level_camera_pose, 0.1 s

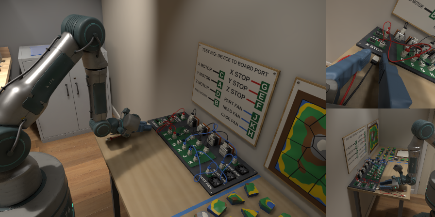R -44 604 880, 79 35 51, 58 -13 -81, 25. Base. Camera 628, 2 49 87, 100 -5 0
R489651470579535551558487419025 B500500500

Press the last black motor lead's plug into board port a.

R490652470
